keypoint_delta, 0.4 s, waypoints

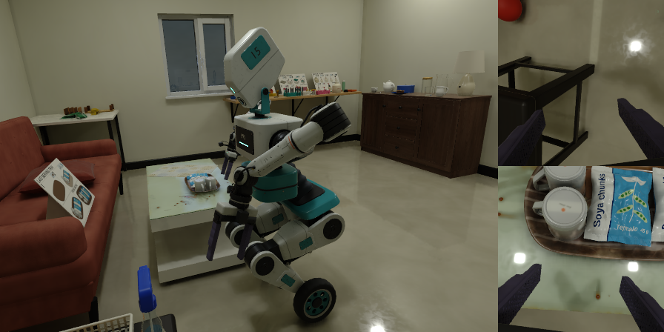R -190 616 1896, -33 94 -9, -26 0 97, 110. L -99 540 847, -29 94 -18, 79 34 50, 102. Base. Camera 685, -1 28 96, 100 5 0

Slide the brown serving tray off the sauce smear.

R498506500502500501502500501 L500500500 B500500500
